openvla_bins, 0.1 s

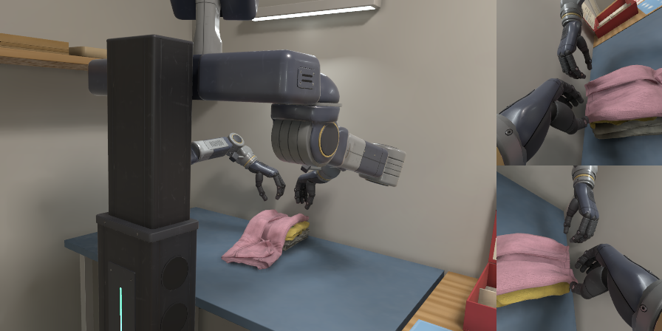R 190 128 1449, -14 93 34, -45 -36 82, 29, tips 14 25 125, 21 69 125, 4 69 126, -13 70 122, -28 72 110. L 83 112 1524, 18 98 10, -95 15 26, 30, tips 15 -25 124, 21 -69 125, 4 -70 125, -12 -70 122, -28 -72 109. Base. Camera 484, 4 -99 -16

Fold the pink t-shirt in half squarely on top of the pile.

128 126 125 127 131 128 79 128 128 128 128 128 128 128 128 128 128 128 128 128 128 128 126 126 126 129 125 128 79 128 128 128 128 128 128 128 128 128 128 128 128 128 128 128 128 128 128
